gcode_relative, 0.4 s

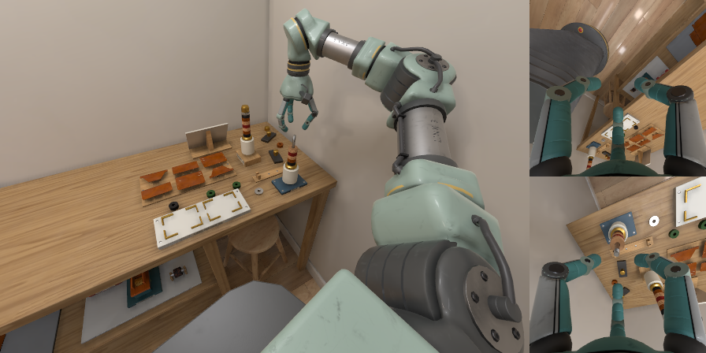R 490 -494 255, 0 -3 -100, 87 50 -2, 55, tips 0 -36 146, 31 18 146, -31 18 146. L 277 281 302, 0 0 -100, 50 87 0, 55, tips 0 36 146, 31 -18 146, -31 -17 146. Base. Head -39 42. Camera 89 -53 557, 58 -47 -67, -63 -78 0

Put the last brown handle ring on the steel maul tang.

T1 G91 G1 X47.3 Y-17.9 Z12.5 A1.2 B0.0 C0.1 S55.4
T2 G91 G1 X0.8 Y0.4 Z-0.3 A0.0 B0.0 C0.0 S55.0
